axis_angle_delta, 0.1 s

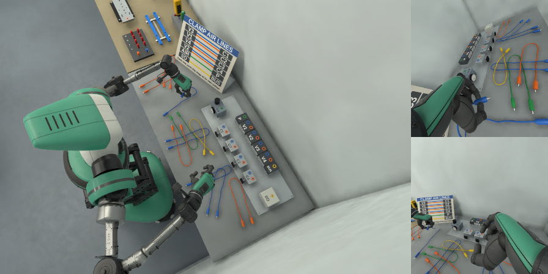R 411 -261 320, 8 71 -70, 98 9 20, 15, tips 17 26 106, 17 68 107, 6 44 75, -10 40 66, -21 39 59. L 504 223 119, -9 -9 -99, -65 76 -1, 0, tips 19 -35 107, 19 -56 108, 7 -45 63, -10 -43 56, -22 -42 51. Base. Camera 319 -532 1425, 14 34 -93, 92 -39 0

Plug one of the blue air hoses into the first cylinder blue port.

right position: -0.1 0.0 0.0; gripper: 1.5; thumb: 0.0 0.0 0.0; index: 0.0 0.0 0.0; middle: 0.0 0.0 0.0; ring: 0.0 0.0 0.0; little: 0.0 0.0 0.0
left position: -0.1 0.0 0.0; gripper: 0.0; thumb: 0.2 -2.0 -1.4; index: 0.4 2.1 -1.5; middle: 0.0 0.0 0.0; ring: 0.0 0.1 0.1; little: 0.1 0.1 0.1
base: 3.1 0.3 1.1
